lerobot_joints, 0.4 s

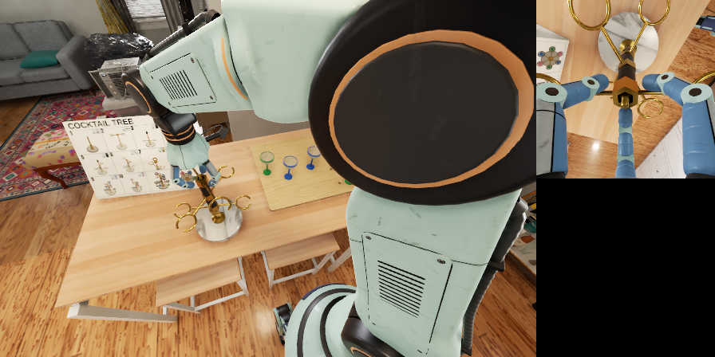R joints -36 14 94 -5 66 -132, 396 275 1145, 3 0 -100, -98 17 -3, 44, tips 0 -30 146, 25 15 146, -26 15 146. Torso joints 304. Base. Head -16 52. Camera 42 189 1550, 59 -17 -79, -27 -96 0
{"j1.pos": -36.3, "j2.pos": 13.8, "j3.pos": 94.4, "j4.pos": -5.1, "j5.pos": 65.7, "j6.pos": -131.8, "grip.pos": 31, "thumb_x.pos": 0.0, "thumb_y.pos": -29.9, "thumb_z.pos": 145.9, "index_x.pos": 25.4, "index_y.pos": 14.8, "index_z.pos": 145.8, "middle_x.pos": -26.0, "middle_y.pos": 15.0, "middle_z.pos": 145.6, "t1.pos": 304.1, "forward.pos": 0.0, "left.pos": 0.0, "turn_left.pos": 0.0, "pan.pos": -15.9, "tilt.pos": 52.0}

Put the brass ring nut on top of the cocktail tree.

{"j1.pos": -35.4, "j2.pos": 12.1, "j3.pos": 90.5, "j4.pos": -4.8, "j5.pos": 71.2, "j6.pos": -132.7, "grip.pos": 41, "thumb_x.pos": 0.0, "thumb_y.pos": -38.0, "thumb_z.pos": 146.6, "index_x.pos": 32.4, "index_y.pos": 18.8, "index_z.pos": 146.8, "middle_x.pos": -32.0, "middle_y.pos": 19.0, "middle_z.pos": 146.6, "t1.pos": 304.1, "forward.pos": 0.0, "left.pos": 0.0, "turn_left.pos": 0.0, "pan.pos": -15.9, "tilt.pos": 52.0}
